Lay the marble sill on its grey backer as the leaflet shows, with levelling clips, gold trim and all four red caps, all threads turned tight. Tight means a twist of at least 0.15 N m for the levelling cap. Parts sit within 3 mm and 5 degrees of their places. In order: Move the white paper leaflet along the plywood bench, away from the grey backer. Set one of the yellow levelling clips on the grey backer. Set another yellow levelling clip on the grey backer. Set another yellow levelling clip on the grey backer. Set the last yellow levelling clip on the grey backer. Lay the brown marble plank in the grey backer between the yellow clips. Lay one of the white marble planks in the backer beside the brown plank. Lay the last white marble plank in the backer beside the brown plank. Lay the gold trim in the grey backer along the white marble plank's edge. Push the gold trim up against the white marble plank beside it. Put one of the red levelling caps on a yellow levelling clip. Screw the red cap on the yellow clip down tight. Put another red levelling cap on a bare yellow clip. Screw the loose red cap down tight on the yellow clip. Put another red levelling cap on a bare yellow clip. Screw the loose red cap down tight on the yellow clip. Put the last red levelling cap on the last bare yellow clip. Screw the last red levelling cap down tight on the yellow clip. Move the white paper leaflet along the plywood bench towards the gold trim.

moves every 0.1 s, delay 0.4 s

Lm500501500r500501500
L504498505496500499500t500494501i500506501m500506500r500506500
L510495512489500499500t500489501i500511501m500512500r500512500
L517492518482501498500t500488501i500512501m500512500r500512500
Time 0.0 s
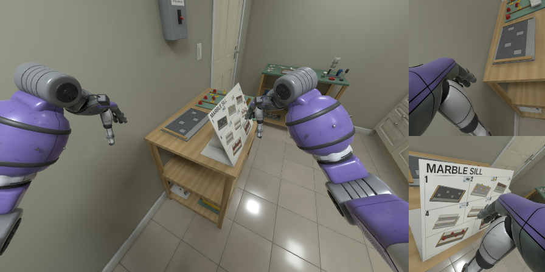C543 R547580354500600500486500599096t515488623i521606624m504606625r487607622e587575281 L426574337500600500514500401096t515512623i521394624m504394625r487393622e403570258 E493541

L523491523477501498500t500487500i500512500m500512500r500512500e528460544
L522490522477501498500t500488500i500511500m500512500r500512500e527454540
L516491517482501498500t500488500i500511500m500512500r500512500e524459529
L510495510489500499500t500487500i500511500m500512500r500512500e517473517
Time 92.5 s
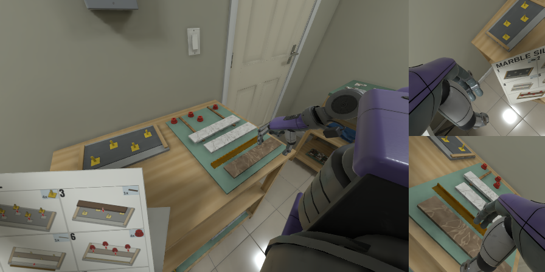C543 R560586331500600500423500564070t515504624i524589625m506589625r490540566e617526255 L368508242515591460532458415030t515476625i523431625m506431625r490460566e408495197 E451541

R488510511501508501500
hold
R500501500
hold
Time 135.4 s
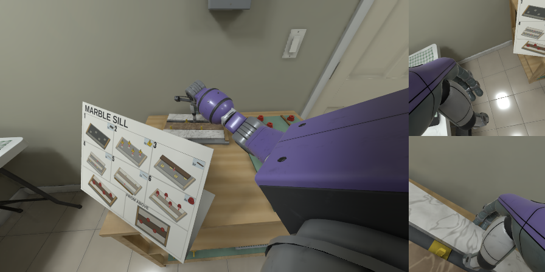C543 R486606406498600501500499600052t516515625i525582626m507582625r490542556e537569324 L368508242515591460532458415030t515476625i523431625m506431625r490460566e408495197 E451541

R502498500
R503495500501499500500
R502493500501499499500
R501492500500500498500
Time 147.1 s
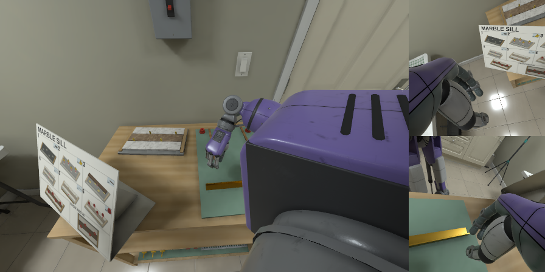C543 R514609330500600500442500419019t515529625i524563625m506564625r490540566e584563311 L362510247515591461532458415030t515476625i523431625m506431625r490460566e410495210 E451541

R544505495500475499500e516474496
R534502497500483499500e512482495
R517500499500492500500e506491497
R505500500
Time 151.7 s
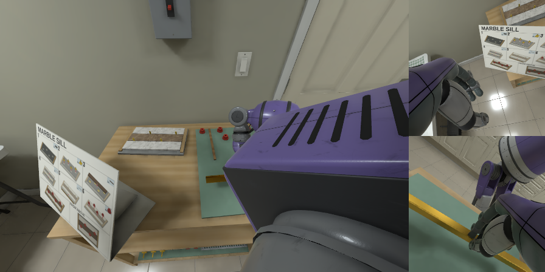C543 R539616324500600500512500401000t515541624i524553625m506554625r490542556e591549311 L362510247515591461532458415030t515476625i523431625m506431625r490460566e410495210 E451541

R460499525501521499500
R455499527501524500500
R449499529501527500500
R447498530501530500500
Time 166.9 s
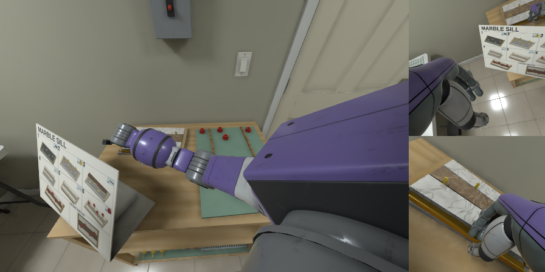C543 R431624355499600500501500600011t515534624i524559625m506561625r490542560e502584304 L362510247515591461532458415030t515476625i523431625m506431625r490460566e410495210 E451541

R500503507
R500502510m500503501
R501502511m500505502
R501502510
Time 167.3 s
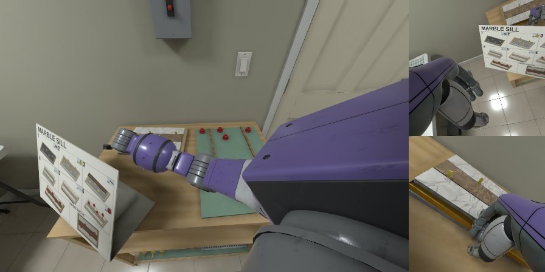C543 R431628354500600500501500600011t515533624i524560625m507560625r490541565e502585302 L362510247515591461532458415030t515476625i523431625m506431625r490460566e410495210 E451541

R501502509m500506502
R501502508m500507503
hold
Rm500508503
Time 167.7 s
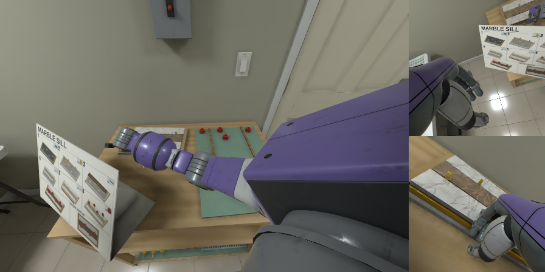C543 R431628357500600500501500600010t515533624i524560625m506557624r490540566e501583303 L362510247515591461532458415030t515476625i523431625m506431625r490460566e410495210 E451541

hold
Rm501510504
R502498501t500494500i500506500m501517503
R502491498500500499500t500488501i500512501m501526503
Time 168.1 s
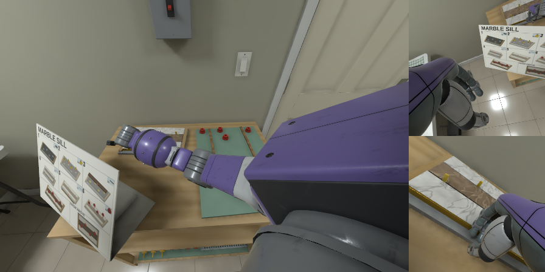C543 R431628360499600500501500600010t515533624i524560625m506557624r490540566e500582304 L362510247515591461532458415030t515476625i523431625m506431625r490460566e410495211 E451541

R502480497t500486500i500514500m500529501
R501470499m500524500
R510469504500499500500m500501499
R526476510500498500500m500490499e525501514
R542487515499497500500m500488499
R551495519499497500500m500494500
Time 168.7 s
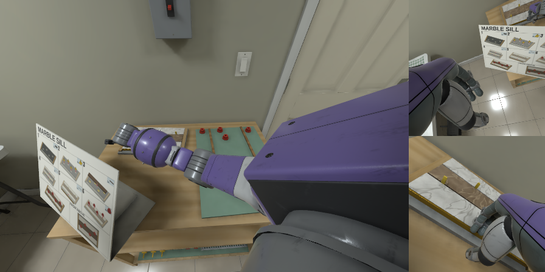C543 R431624359500600500501500600036t515523625i524571626m507579626r490540566e501582304 L362510247515591461532458415030t515476625i523431625m506431625r490460566e410495210 E451541

R556500520500497500500
R556501520500496500500
R555502520500496500500m500499500
R557502521500497499500e552497506
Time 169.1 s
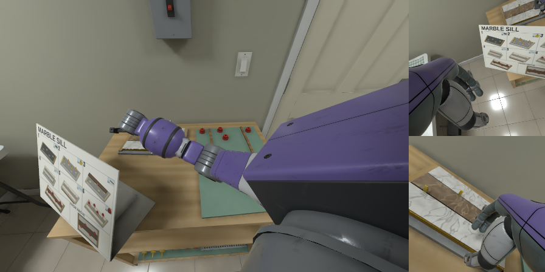C543 R441614363500600500499500600043t515518624i524575625m507578625r490540566e510583310 L362510247515591461532458415030t515476625i523431625m506431625r490460566e410495210 E451541

R557501521500497499500
R557501520499497500500
R556501520499497500500
R555502520500497500500
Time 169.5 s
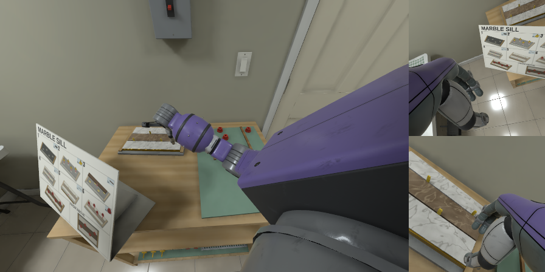C543 R462614371500600500494500600042t515518624i524575625m507576625r490540566e532586313 L362510247515591461532458415030t515476625i523431625m506431625r490460566e410495210 E451541

R556502520500497500500
R556501520500496500500
R557501521500496500500
R557502521500497500500
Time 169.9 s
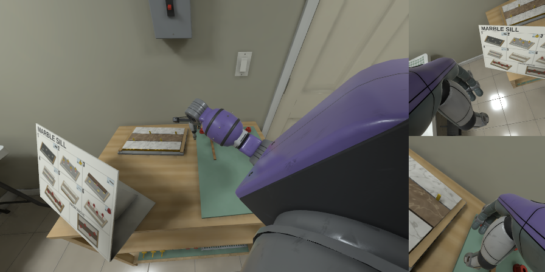C543 R490614381500600500488500599042t515518624i524575625m507575625r490540566e553582314 L362510247515591461532458415030t515476625i523431625m506431625r490460566e410495210 E451541

R556502520500497500500
R556501521500497499500
R557501521500497499500
R556502520500497500500
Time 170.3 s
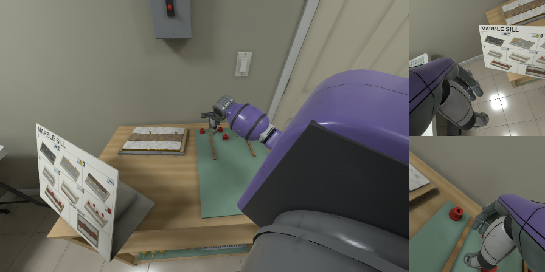C543 R511615389500600500483500599042t515518624i524575625m507575625r490540566e570575312 L362510247515591461532458415030t515476625i523431625m506431625r490460566e411495210 E451541

R556502520501497500500
R555501520501497500500
R551501518500497499500
R541501515500497499500
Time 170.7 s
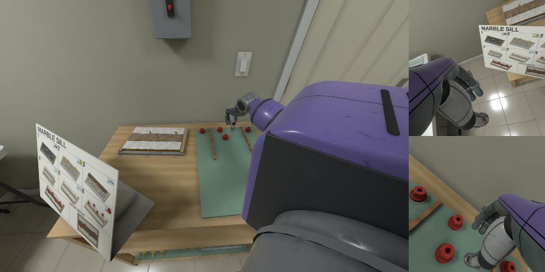C543 R538615400500600500478500598042t515518624i524575625m507575625r490540566e579569311 L362510247515591461532458415030t515476625i523431625m506431625r490460566e411495210 E451541

R528501510
R512501504
hold
hold
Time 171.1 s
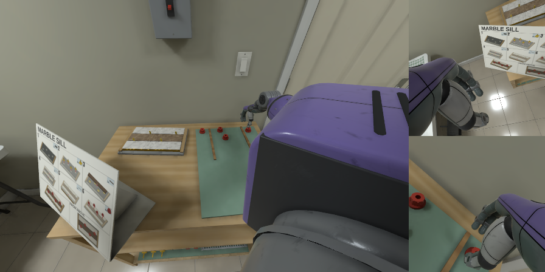C543 R561616409499600500474500596042t515518624i524575625m507575625r490540566e581564313 L362510247515591461532458415030t515476625i523431625m506431625r490460566e410495210 E451541

hold
R496510498
R493519497
R494521498
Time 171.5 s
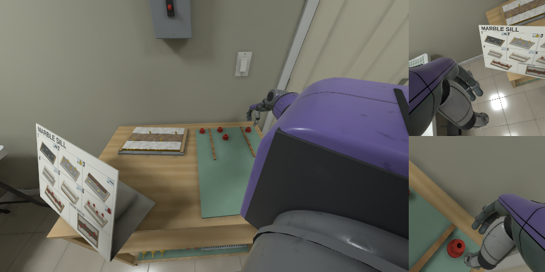C543 R568616411500600500472500596042t515518624i524575625m507575625r490540566e579562315 L362510247515591461532458415030t515476625i523431625m506431625r490460566e410495210 E451541

R497519499
R499517500
R500515499
R499509500
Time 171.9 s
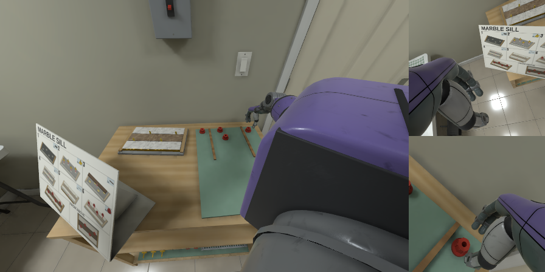C543 R566620411500600500472500596042t515518624i524575625m507575625r490540566e578564315 L362510247515591461532458415030t515476625i523431625m506431625r490460566e410495210 E451541

R500503500
hold
hold
Rt500502500i500498500m500497500
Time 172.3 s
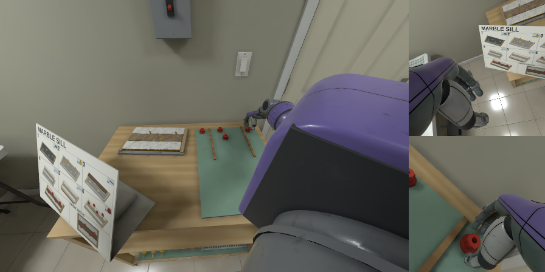C543 R566628410500600500472500596042t515518624i524575625m507575625r490540566e576567315 L362510247515591461532458415030t515476625i523431625m506431625r490460566e411495210 E451541

Rt500504500i500496500m500495500
Rm500495500
Rt500504500i500496500m500495500
Rt500503500i500497500m500495500
Rt500503500i500496500m500495500
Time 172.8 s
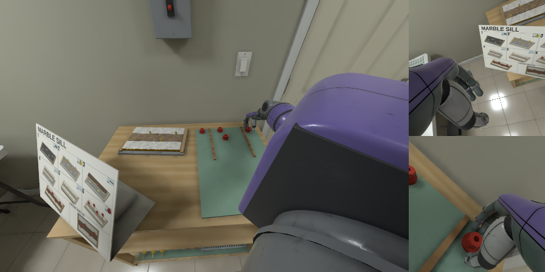C543 R566628410500600500472500596040t515519624i524574625m507574625r490540566e575568315 L362510247515591461532458415030t515476625i523431625m506431625r490460566e411495210 E451541

Rt500503500m500495500
Rt500504500i500497500m500495500
Ri500497500m500495500
Rt500504500i500497500m500495500
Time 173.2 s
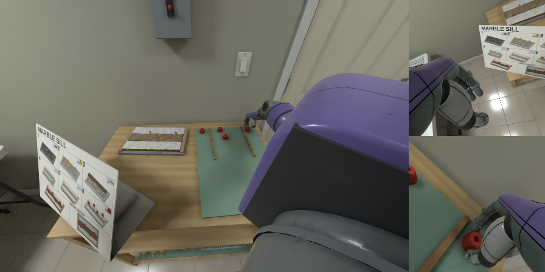C543 R566628410500600500472500596031t515523624i524570625m506568625r490540566e575568315 L362510247515591461532458415030t515476625i523431625m506431625r490460566e411495210 E451541

Rt500504500i500497500m500495499
Rt500499500i500497500m500499499
Ri500497501
Ri500496501
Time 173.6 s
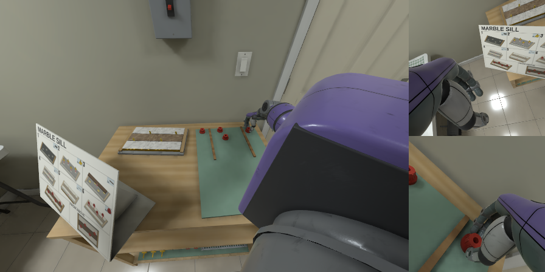C543 R566628410500600500472500596021t515527624i524566625m506561626r490540566e575568315 L362510247515591461532458415030t515476625i523431625m506431625r490460566e411495210 E451541

Ri500495500
hold
Rt501514497i499494498m499495498r500500499
Rt503526492i498489496m499490496r500500497
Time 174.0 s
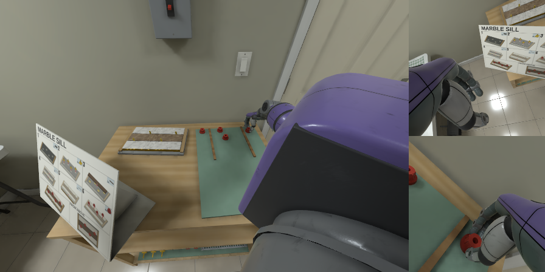C543 R566628410500600500472500596020t515526624i524562626m507560625r490540566e575568315 L362510247515591461532458415030t515476625i523431625m506431625r490460566e411495210 E451541

R500499500t504534487i497484494m499487494
R500496500t504528490i497485494m500489495r500500497
R500492501t503521493i498487495m500492496r500500497
R500486500
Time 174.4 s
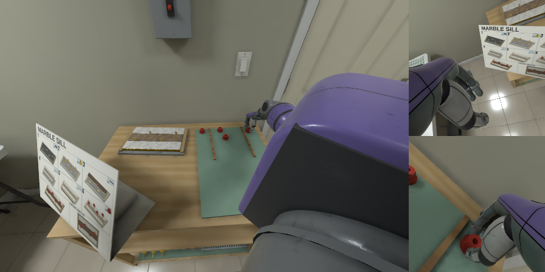C543 R566628410500600500472500596017t514527624i524560626m506558624r490540565e575568315 L362510247515591461532458415030t515476625i523431625m506431625r490460566e411495210 E451541

R500481500r500500497
R500477500t504521493i497488495
R500477500r500501497
R500485500
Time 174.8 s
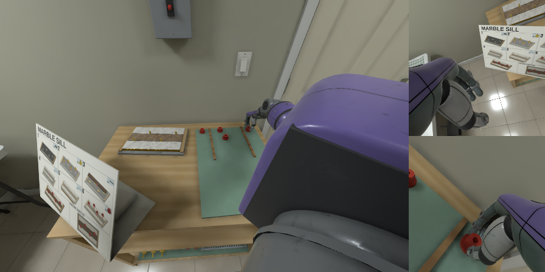C543 R565626410500600500472500596015t514529624i524560626m507558624r490540561e576567315 L362510247515591461532458415030t515476625i523431625m506431625r490460566e411495210 E451541

hold
R500499500r500501498
hold
R498500498500498500500
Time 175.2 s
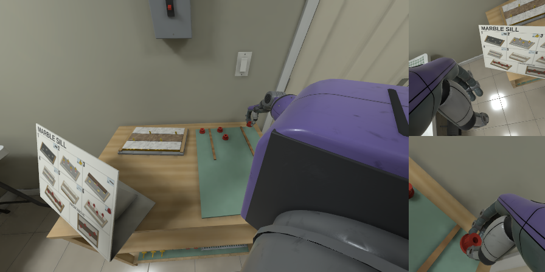C543 R566617411500600500472500596015t515529624i524560625m506558624r490541558e580564314 L362510247515591461532458415030t515476625i523431625m506431625r490460566e411495210 E451541

R490499490500492500500
R479496480500484500500
R470494470500475500500
R462493463500469500500t504523492i498486495m499491496r499501500
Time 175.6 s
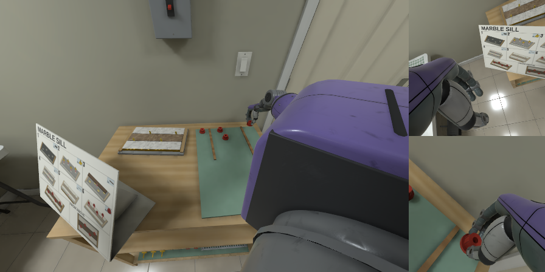C543 R565616410500600500472500596015t515529624i524561625m506558624r490542556e580563314 L362510247515591461532458415030t515476625i523431625m506431625r490460566e411495210 E451541

R460493461499468500500t504526490i497485494m499490495
R459493460499467501500t504529489i497483494m499488495
R458492460499467501500t505530488i497482493m499488494e504501495
R458492459499466501500e502499498
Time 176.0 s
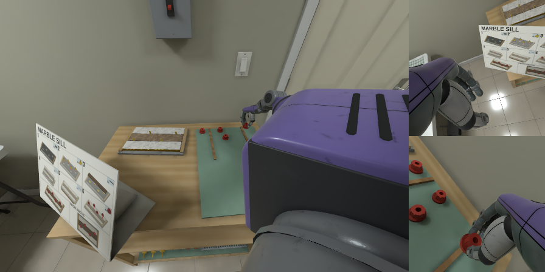C543 R556614400501600501446500584015t515529624i524561625m506558624r490542556e584565310 L362510247515591461532458415030t515476625i523431625m506431625r490460566e410495210 E451541

R459492460499467500500e500497502
R460493462499468501500
R467494468499473501500
R476496477499480501500
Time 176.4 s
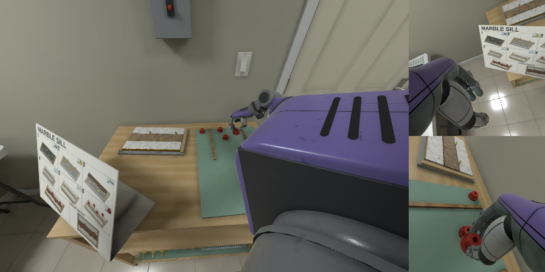C543 R538611383501600501413500550014t515530624i525561626m505557624r489543556e587567305 L362510247515591461532458415030t515476625i523431625m506431625r490460566e410495210 E451541

R487498487499489500500
R495499496t503522492i496485494m501493496
Rt503520494i496486495m501493497
Rt503520493
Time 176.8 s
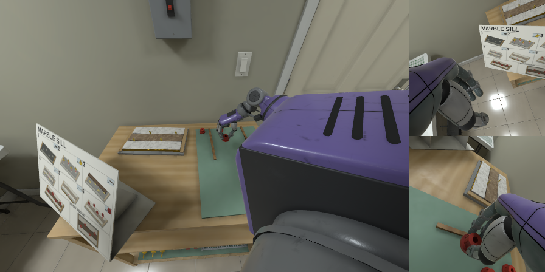C543 R525608369500600501401500513014t515530624i525560626m505557624r489543556e587566306 L362510247515591461532458415030t515476625i523431625m506431625r490460566e411495210 E451541

Rm500493497
B503504504
B508511510
B513519517
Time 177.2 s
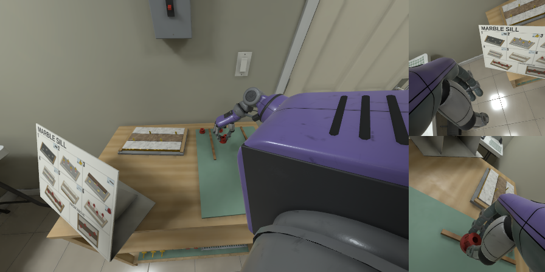C543 R521608366500600500400500503014t515530624i524561626m505557624r489543556e586566308 L362510247515591461532458415030t515476625i523431625m506431625r490460566e410495210 E451541

B517526522
B520530526
B522532528
B521532528
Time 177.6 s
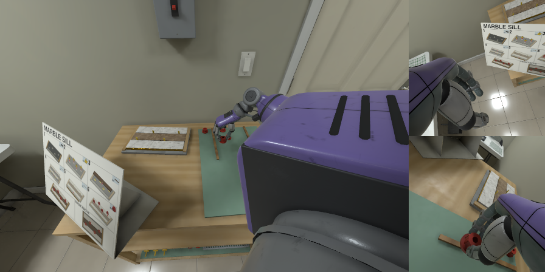C543 R521608366500600500400500503015t515530624i524561626m506557624r489543556e586566307 L362510247514591460532458415030t515476625i523431625m506431625r490460566e411495211 E451541

B519529525
B516524521
B512517516
B507510510
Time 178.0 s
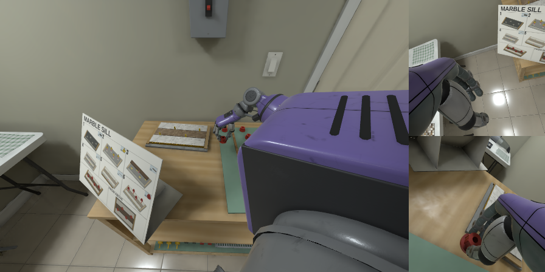C543 R521608366500600500400500503015t515530624i524561626m506557624r489543556e589566307 L362510247515591461532458415030t515476625i523431625m506431625r490460566e413495212 E451541

B505504504
B512505503
B525510508
R496500501500500500500 B537516513
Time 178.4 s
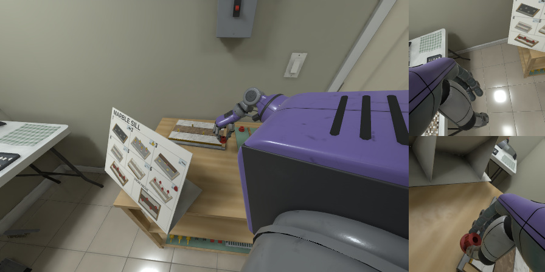C543 R522608366500600500400500503015t515530624i524561626m506557624r489543556e587566308 L362510247515591461532458415030t515476625i523431625m506431625r490460566e412495211 E451541

R495500501 B548521517
B552524518
B553524518
B549522517
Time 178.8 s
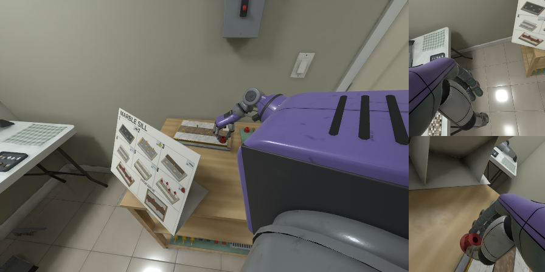C543 R521608366499600500400499503015t515530624i524561626m506557624r489543556e587566307 L362509247514591461532458415030t515476625i523431625m506431625r490460566e411495210 E451541

B541518515
B530513511
B517507506
hold
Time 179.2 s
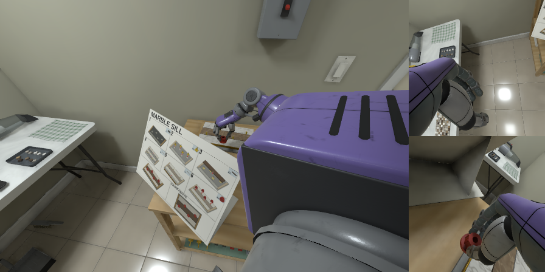C543 R522608366500600500400500503015t515530624i524561626m506557624r489543556e589566306 L362510247515591461532458415030t515476625i523431625m506431625r490460566e414495210 E451541

hold
hold
hold
hold
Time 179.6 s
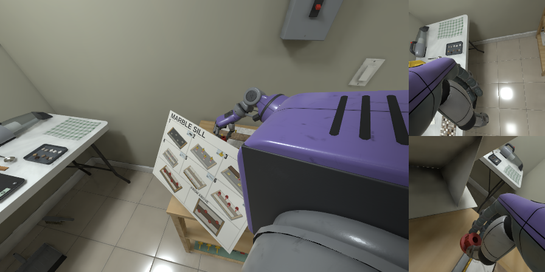C543 R522608366500600500400500503015t515530624i524561626m506557624r489543556e587566307 L362511247515591461532458415030t515476625i523431625m506431625r490460566e412495210 E452541

hold
Rt502520493i498485494
hold
hold
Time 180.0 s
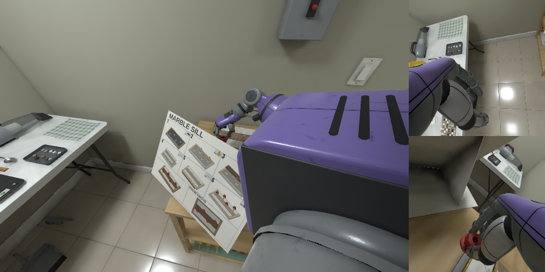C543 R521608366500600500400500503015t515530624i524561626m506557624r489543556e586566308 L362510247515591461532458415030t515476625i523431625m506431625r490460566e411495210 E451541

hold
R501501515500506500500
R502501532500513500500
R502501544500519500500
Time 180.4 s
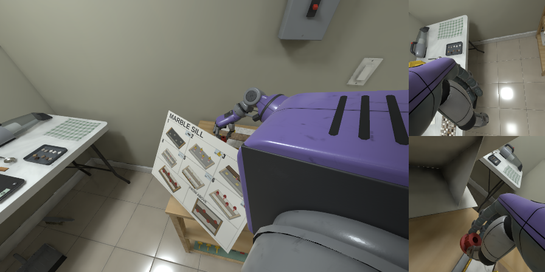C543 R521608366500600500400500503014t514529624i525560625m506557624r489543556e586566308 L362510247515591461532458415030t515476625i523431625m506431625r490460566e410495210 E451541

R503502549500521500500t504524492i496484494m500491496
R503502544501518500500t505527490i496483493m500490495
R502500535501515500500t505530489i496481492m500488494
R501500519501509500500
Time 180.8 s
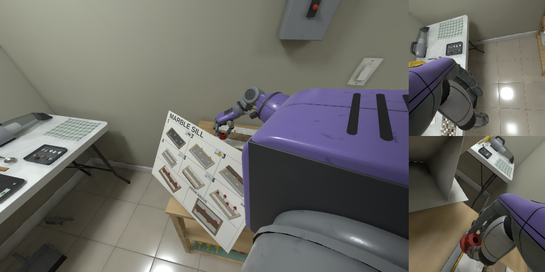C543 R522608375500600500401500516014t514529624i525560625m506557624r489543556e584565310 L362510247515591461532458415030t515476625i523431625m506431625r490460566e410495210 E451541

hold
Rt504526490i495483493m499490495
Rt504520493i496486494m499493496
R499502500
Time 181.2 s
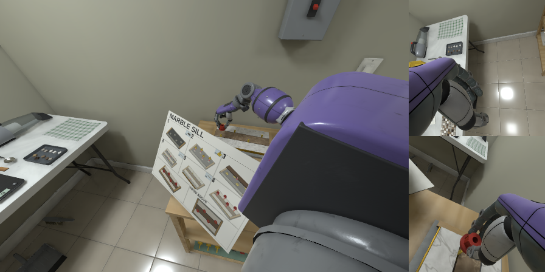C543 R522609390500600499408500538014t514529624i525560625m506557624r489543556e576562317 L362510247515591461532458415030t515476625i523431625m506431625r490460566e410495210 E451541

R499513500
R499524500
R499526500500500499500
R499521500
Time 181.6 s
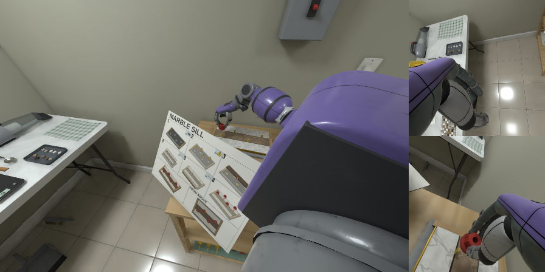C543 R522609392500600500409500541015t515529624i524560625m506557624r489543556e576562318 L362510247515591461532458415030t515476625i523431625m506431625r490460566e410495210 E451541

R500515500
R500510500
R500505500
R500502500
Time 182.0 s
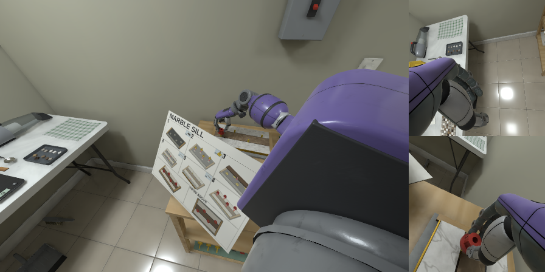C543 R522617392500600500409500541015t515529624i525560625m506558624r489543556e573566317 L362510247515591461532458415030t515476625i523431625m506431625r490460566e410495210 E451541

hold
hold
R502501498500511500500t504521493
R503501496499524500500
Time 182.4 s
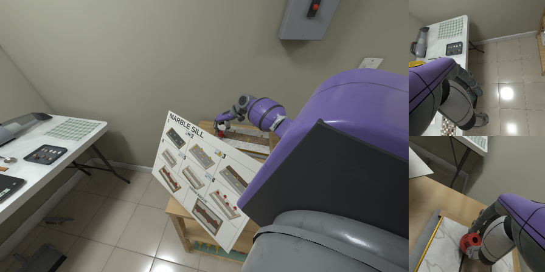C543 R522621392500600500409500541015t515529624i525560625m506557624r489543556e572568317 L362510247515591461532458415030t515476625i523431625m506431625r490460566e410495210 E451541

R502501496499534500500t504519494i496487495m500494497
R501502498500539500500t504516496i497487496m500494498
R500502498500542500500t504515496i497488496m500494498
R500502498500542500500t504514496m500495498
R500501499500530500500
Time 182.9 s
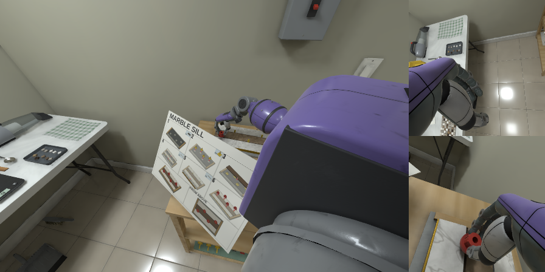C543 R523621391500600500421500561015t514529624i525561625m506558624r489543556e576567314 L362510247515591461532458415030t515476625i523431625m506431625r490460566e411495210 E451541

Rt504513497
Ri498488496
hold
Rt502510497i498491497m500497499
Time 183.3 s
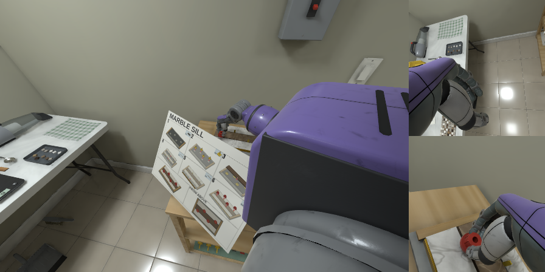C543 R523621391500600500467500595015t515529624i524561626m507558624r489543556e579570311 L362510247515591461532458415030t515476625i523431625m506431625r490460566e410495210 E451541

R499500499500499501500t501504499i499497499m500499500
R499499498500495501500t500499500i500501500m500501500
R499499498499483500500t500499500i500501500
R499499499499470500500t500498500i500501500m500502500e506487505
R500500499500462500500t500497500i500501500m500502500
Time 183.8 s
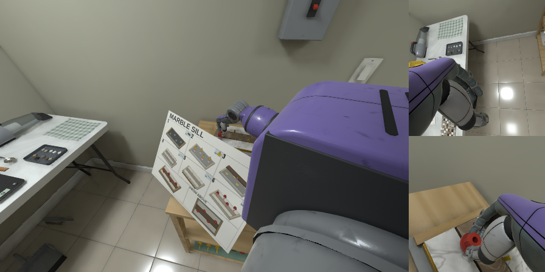C543 R523621391500600500472500596016t515529624i524561626m507558624r489543556e578571310 L362510247515591461532458415030t515476625i523431625m506431625r490460566e410495210 E451541

R500500499500460501500t500495500i500505499m500506500r500500501
R500499500500458500500t500494500i500509499m500511500r500499505
R500500500500456500500t500496500i499508499m500512500
R500499501500456501500i500504500r501499505
